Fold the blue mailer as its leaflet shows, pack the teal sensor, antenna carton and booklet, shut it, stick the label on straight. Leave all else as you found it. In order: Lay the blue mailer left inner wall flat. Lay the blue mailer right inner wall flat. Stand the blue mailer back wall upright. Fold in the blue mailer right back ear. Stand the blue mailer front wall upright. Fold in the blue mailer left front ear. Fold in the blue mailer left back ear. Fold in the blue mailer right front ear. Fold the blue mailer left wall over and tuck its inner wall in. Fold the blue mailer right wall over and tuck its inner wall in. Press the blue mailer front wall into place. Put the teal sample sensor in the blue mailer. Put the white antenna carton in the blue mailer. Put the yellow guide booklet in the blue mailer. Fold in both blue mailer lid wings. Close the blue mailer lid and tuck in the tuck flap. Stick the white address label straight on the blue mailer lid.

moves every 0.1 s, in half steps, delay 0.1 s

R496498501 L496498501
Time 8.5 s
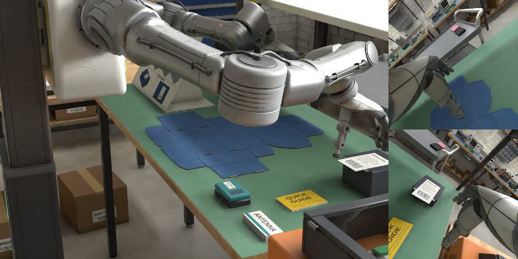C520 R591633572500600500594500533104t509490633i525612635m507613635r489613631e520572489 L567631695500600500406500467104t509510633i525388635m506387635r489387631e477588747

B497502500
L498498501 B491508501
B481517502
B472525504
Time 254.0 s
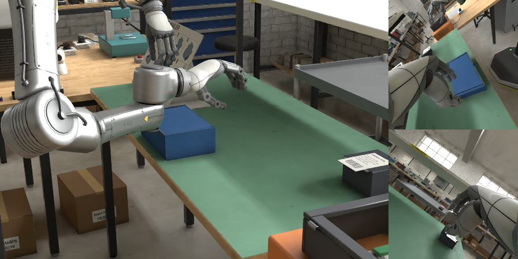C520 R519612606559571538559429539044t514520634i525581636m507581635r489582631e431593501 L470618722496600508450491586049t513482634i525416635m506416635r488415632e385538770

R499552498e494550507 L497554499e504552499
R499550498e496548506 L497550499e504548499
R497542499e501544502 L499540498e502544499
R497540499e504542500 L499538498e502544499
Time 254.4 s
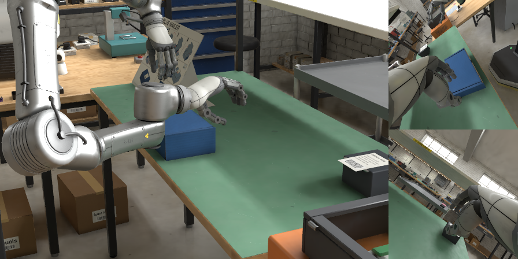C520 R519622606560571538559429539044t514520634i525581636m507581635r489582631e430603502 L470629722496600508450491586049t513482634i525416635m506416635r488415632e385547769

R497542499e503544501 L499542498e502544499
R499542498e503544501 L499542498e502544499
R499540498e504544500 L499540498e502542499
R497534499e509540496 L497534499e500540500
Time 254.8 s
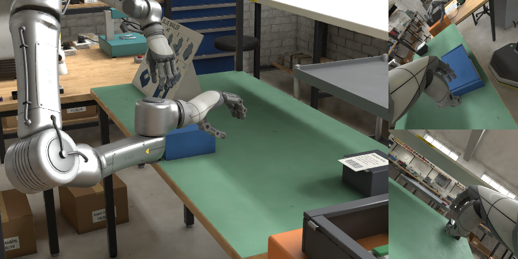C520 R519631606559571538559429539044t514520634i525581636m507581635r489582631e430612502 L470637722496600508449491586049t513482634i525416635m506416635r488415632e385556769

R497522499e513532495 L497522499e501530502
Re509514496
hold
hold
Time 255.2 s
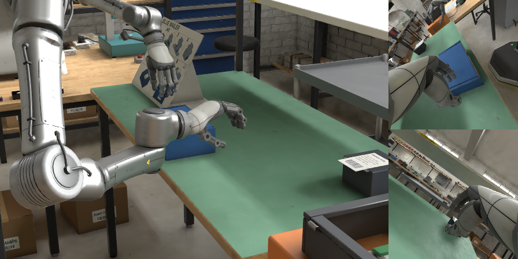C520 R519635606559571538559429539044t514520634i525581636m507581635r489582631e431616501 L470641722496600508449491586049t513482634i525416635m506416635r488415632e385560770

hold
hold
R556508466504508494500t500502500i500499500m500498500r500498500e500510513
R612516435507514489500t500505500i500496500r500496500e499526530
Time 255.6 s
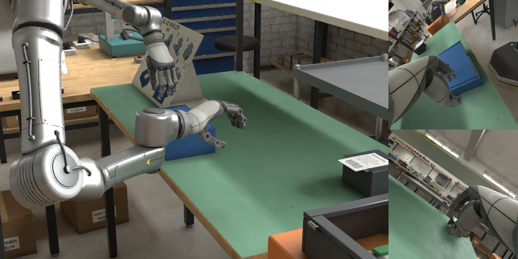C520 R519635606559571538559429539044t514520634i525581636m507581635r489582631e431616501 L470641722496600508449491586049t513482634i525416635m506416635r488415632e385560770

R636522424508514486500t500501500i500498500m500499500r500499500e503538548
R626528431507516489500t500502500i500497500m500497500r500497500e538520533
R613532449507516489500t500505499i500496499e576492510
R604528470508516486500t501515497i499491498m500496499r500496500e596480505
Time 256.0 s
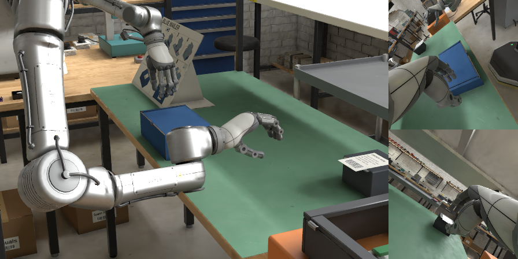C520 R544639593568564535557423529040t514523634i525578636m507579635r489580631e433621508 L470642722496600508449491586049t513482634i525416635m506416635r488415632e385560770

R592532495508512486500t500500501i500498500m500498500r500498500e594488523
R580532515507508489500t500500501i500499501m500496500r500496500e587496538
R571536525505504490500t499499500i500501500m500499500e583498546
R566538527504502488500t501513497i500493498m500496499r500497500e581498551
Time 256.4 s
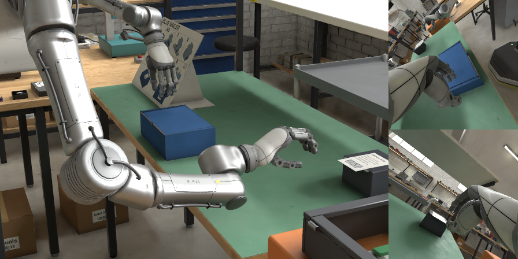C520 R565646590577555532551416520030t515528634i525573635m507575635r489576631e453617511 L470641722496600508450491586049t513482634i525416635m506416635r488415632e385560770

R560540524504500488500t500501500i500499500m500498500r500498500e574498556
R549534522503500490500t500503500i500499500m500499500
R529522515t500512497i499493499m500496499
Rt499498501i500501501m500501501
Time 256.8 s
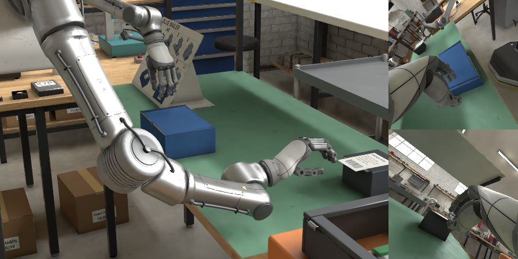C520 R578653596582547534544412517022t516533633i525571635m507572635r489572631e468617522 L470641722496600508450491586049t513482634i525416635m506416635r488415632e385560770

Rt500506499i500496500m500497500 L497498499
Rt498489502i501506501m500501501
R502500499t499493501
R520506508
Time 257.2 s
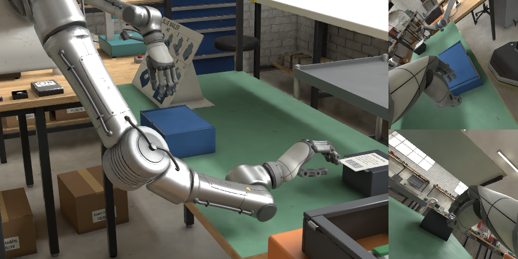C520 R579654597582547533543412517019t516535633i525569635m507571635r489572631e469617524 L470641722496600508449491586049t513482634i525416635m506416635r488415632e385560770

R538512516
R546508519
R543504518500502500500
R537498514
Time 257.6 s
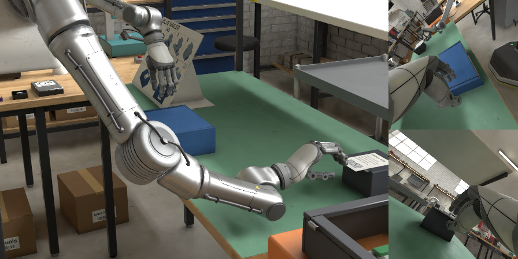C520 R587657600582547533543411517026t515530634i525572635m507571635r489572631e477615531 L471642722496600508449491586049t513482634i525416635m506416635r488415632e385560770

R533498513
R525496510e534482523
R515498507t500501500i500499500m500499500r500498500e532480516
R509498501t501504500i500496500m500495500r500495500e518488508
